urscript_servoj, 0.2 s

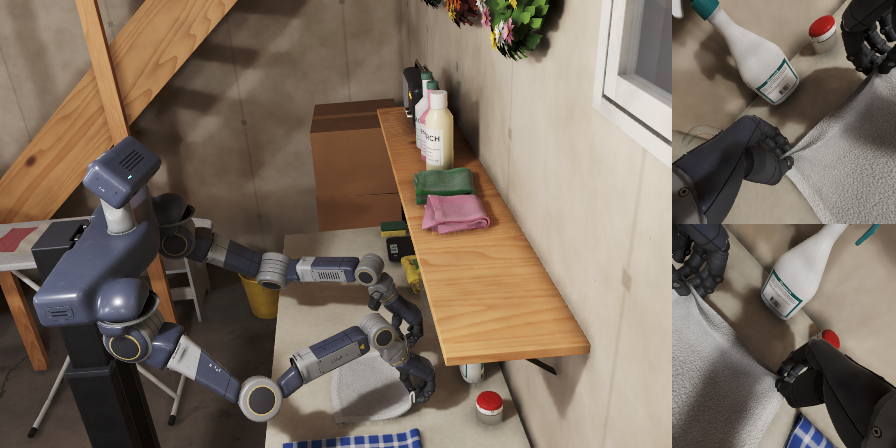R joints 7 58 -42 49 29 -69 12, 674 -94 52, -14 -2 -99, 97 20 -14, 0, tips 17 45 122, 21 61 126, 3 58 125, -12 53 122, -28 55 109. L joints 9 58 -43 50 30 -69 13, 674 105 54, -13 2 -99, -97 19 14, 2, tips 17 -43 122, 22 -61 126, 4 -59 125, -13 -54 122, -28 -56 109. Torso joints 620. Base. Camera 560 -1302 1170, -3 89 -46, 100 -2 -9
servoj([0.1223, 1.0161, -0.7256, 0.8508, 0.5029, -1.2006, 0.2172]) # right
rq_move(255) # right
set_thumb([0.017, 0.045, 0.122]) # right
set_index([0.021, 0.061, 0.126]) # right
set_middle([0.003, 0.058, 0.125]) # right
set_ring([-0.012, 0.053, 0.122]) # right
set_little([-0.028, 0.055, 0.109]) # right
servoj([0.1587, 1.0174, -0.7541, 0.8698, 0.5265, -1.2020, 0.2238]) # left
rq_move(249) # left
set_thumb([0.017, -0.043, 0.122]) # left
set_index([0.022, -0.061, 0.126]) # left
set_middle([0.004, -0.059, 0.125]) # left
set_ring([-0.013, -0.054, 0.122]) # left
set_little([-0.028, -0.056, 0.109]) # left
set_torso([0.620])
set_base([0.000, 0.000, 0.0000])

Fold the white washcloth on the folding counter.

servoj([0.1012, 1.0384, -0.7178, 0.7839, 0.5101, -1.1629, 0.1995]) # right
set_thumb([0.019, 0.070, 0.108]) # right
set_index([0.020, 0.041, 0.117]) # right
set_middle([0.004, 0.049, 0.121]) # right
servoj([0.1384, 1.0367, -0.7463, 0.8077, 0.5314, -1.1650, 0.2069]) # left
rq_move(255) # left
set_thumb([0.019, -0.071, 0.107]) # left
set_index([0.020, -0.041, 0.118]) # left
set_middle([0.005, -0.050, 0.121]) # left
set_ring([-0.013, -0.055, 0.122]) # left
set_base([0.000, 0.000, -0.0002])
